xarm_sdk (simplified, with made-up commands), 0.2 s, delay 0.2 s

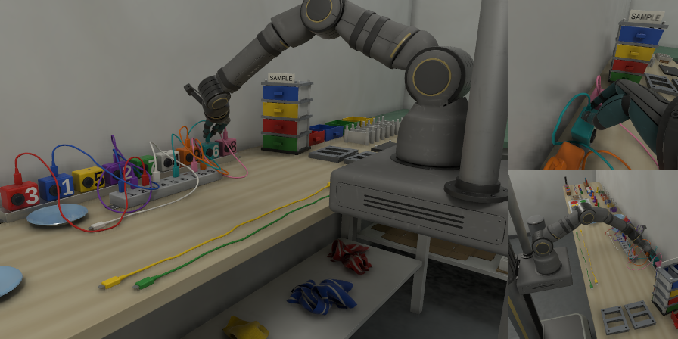R 676 -13 89, 65 -1 -76, -1 -100 0, 1, tips 15 30 103, 13 49 105, 6 38 52. Base. Camera -209 860 326, 61 -74 -26, -77 -64 0
arm.set_servo_cartesian([675.8, -13.1, 88.6, 179.6, -40.4, -0.1])
arm.set_gripper_position(6)
arm.move_thumb(15.2, 30.4, 103.2)
arm.move_index(13.2, 49.2, 105.5)
arm.move_middle(5.8, 38.1, 52.4)
base.move(0.0, 0.0, 0.0)

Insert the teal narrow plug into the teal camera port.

arm.set_servo_cartesian([679.9, -12.4, 82.4, 179.8, -40.1, -0.1])
arm.set_gripper_position(0)
arm.move_thumb(15.7, 54.5, 91.5)
arm.move_index(18.7, 21.8, 91.0)
arm.move_middle(5.8, 38.2, 52.3)
base.move(-0.1, 0.0, 0.0)
